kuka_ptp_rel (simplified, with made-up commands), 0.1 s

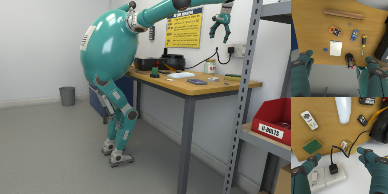R joints 98 106 -66 72 121 -93 -92, 481 -536 1000, 13 29 -95, 4 95 30, 92, tips 0 -55 145, 12 51 147, -12 57 146. L joints -25 107 85 109 117 -115 127, 340 406 1082, 0 1 -100, 0 -100 -1, 126, tips 0 75 145, 12 -74 147, -12 -74 147. Torso joints 388. Base. Camera -532 -1382 936, 49 83 -26, 87 -50 3

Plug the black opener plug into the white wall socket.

R: PTP_REL {A1 -0.16, A2 -0.06, A3 -0.03, A4 -0.90, A5 0.73, A6 -0.23, A7 -0.57}
R: GRIP(94.2)
R: SET_index({index_x 0.0, index_y 1.2, index_z 0.0})
R: SET_middle({middle_x 0.0, middle_y -2.8, middle_z -0.1})
